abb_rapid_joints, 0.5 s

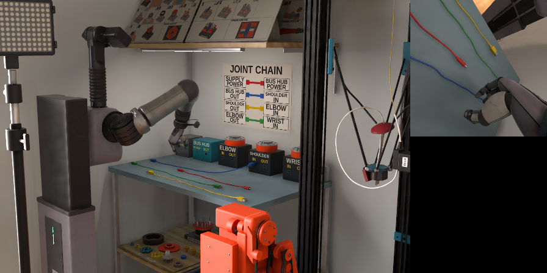R joints 123 19 53 93 135 55 60, 495 27 940, 56 13 -82, -81 29 -51, 18, tips 13 18 105, 13 61 105, 6 36 62, -8 34 55. Torso joints 733. Base. Camera -1001 -1725 1401, 67 72 -17, 73 -68 0
MoveAbsJ [122.8,18.9,52.9,93.1,135.2,55.4,60.4], vmax, fine, tool0;
g_MoveTo 18.0;
Set_thumb [12.7,18.0,104.8];
Set_index [12.7,60.9,104.9];
Set_middle [5.5,36.3,62.0];
Set_ring [-8.4,33.7,55.1];
Set_torso [732.9];
Set_base [0.0,0.0,0.0];

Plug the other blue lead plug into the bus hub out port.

MoveAbsJ [125.7,13.3,49.8,103.6,139.8,22.5,89.6], vmax, fine, tool0;
g_MoveTo 17.5;
Set_thumb [12.8,18.0,104.8];
Set_middle [5.5,36.4,62.2];
Set_ring [-8.4,34.4,54.7];
Set_base [0.1,0.0,0.0];
